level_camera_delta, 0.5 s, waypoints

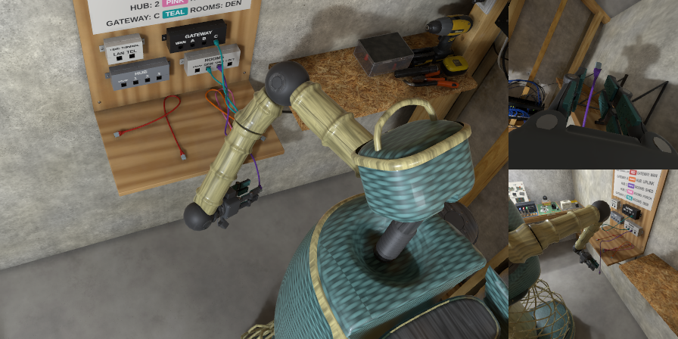R 165 1473 919, 69 33 64, -71 17 68, 34. Base. Camera 2260, 10 82 56, 99 -12 0

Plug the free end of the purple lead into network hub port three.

R499506504503500500496 B500500500
